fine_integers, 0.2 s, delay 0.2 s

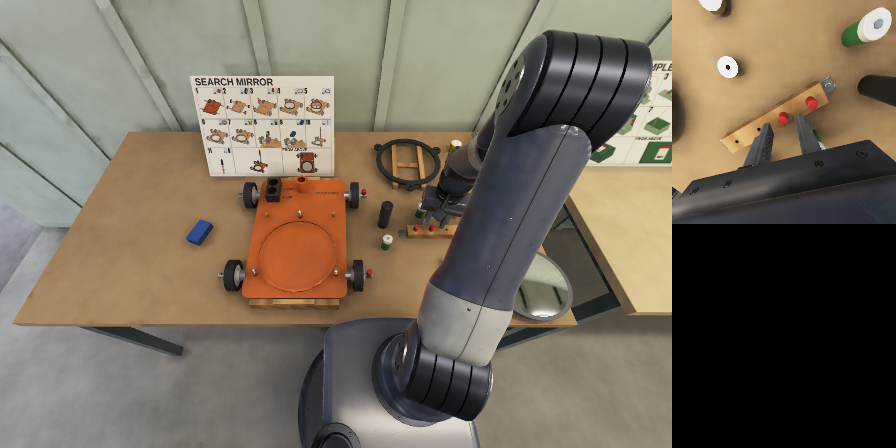R 444 -125 54, -1 0 -100, 25 97 0, 33. Base. Head 0 57. Camera 11 153 716, 54 0 -84, 0 -100 0
44410,-12475,5444,-3980,-31071,31,3344,0,0,0,-6,9955

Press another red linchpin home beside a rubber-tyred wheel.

44380,-12462,3873,-4108,-31050,34,3344,2,-22,1,-12,9952
